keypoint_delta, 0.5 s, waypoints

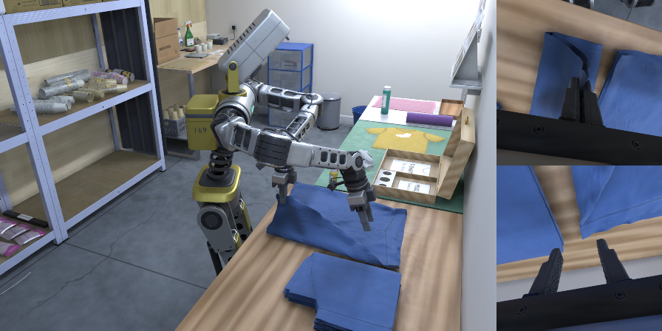R 350 730 1085, 31 94 -14, 40 0 92, 46. L 105 775 1313, 0 100 -1, 40 1 92, 3. Base. Camera 893, -1 44 90, 100 3 0

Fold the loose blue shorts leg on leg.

R476500474496500498503499495 L490499487499501495501501504 B500500529
